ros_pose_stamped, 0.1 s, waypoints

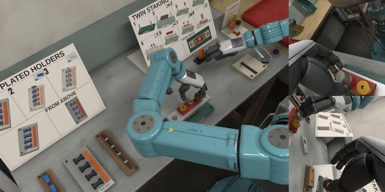R 477 -89 172, 51 18 -84, 32 87 38, 33, tips 15 23 124, 24 71 125, 6 71 125. L 414 92 142, 0 0 -100, 52 85 0, 31, tips 18 -24 124, 24 -71 125, 6 -71 125. Base. Camera 29 614 1006, 46 -37 -81, -64 -77 -2
right_pose: {position: {x: 0.4768, y: -0.0885, z: 0.1716}, orientation: {x: 0.209, y: 0.936, z: 0.152, w: 0.238}}
right_gripper: {position: 0.0335}
right_thumb: {thumb_x: 0.0154, thumb_y: 0.0226, thumb_z: 0.1242}
right_index: {index_x: 0.0241, index_y: 0.0712, index_z: 0.1250}
right_middle: {middle_x: 0.0062, middle_y: 0.0710, middle_z: 0.1251}
left_pose: {position: {x: 0.4141, y: 0.0921, z: 0.1417}, orientation: {x: -0.272, y: -0.962, z: -0.002, w: 0.000}}
left_gripper: {position: 0.0314}
left_thumb: {thumb_x: 0.0176, thumb_y: -0.0244, thumb_z: 0.1241}
left_index: {index_x: 0.0244, index_y: -0.0706, index_z: 0.1250}
left_middle: {middle_x: 0.0058, middle_y: -0.0710, middle_z: 0.1247}
base: {forward: 0.0000, left: 0.0000, turn_left: 0.000}

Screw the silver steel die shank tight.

right_pose: {position: {x: 0.4767, y: -0.0887, z: 0.1718}, orientation: {x: 0.209, y: 0.936, z: 0.152, w: 0.238}}
right_thumb: {thumb_x: 0.0153, thumb_y: 0.0227, thumb_z: 0.1242}
right_index: {index_x: 0.0247, index_y: 0.0715, index_z: 0.1250}
right_middle: {middle_x: 0.0056, middle_y: 0.0718, middle_z: 0.1251}
left_pose: {position: {x: 0.4146, y: 0.0935, z: 0.1565}, orientation: {x: -0.267, y: -0.964, z: -0.002, w: 0.000}}
left_gripper: {position: 0.0406}
left_thumb: {thumb_x: 0.0159, thumb_y: -0.0168, thumb_z: 0.1242}
left_index: {index_x: 0.0236, index_y: -0.0768, index_z: 0.1252}
left_middle: {middle_x: 0.0066, middle_y: -0.0774, middle_z: 0.1247}
base: {forward: 0.0003, left: -0.0002, turn_left: -0.001}
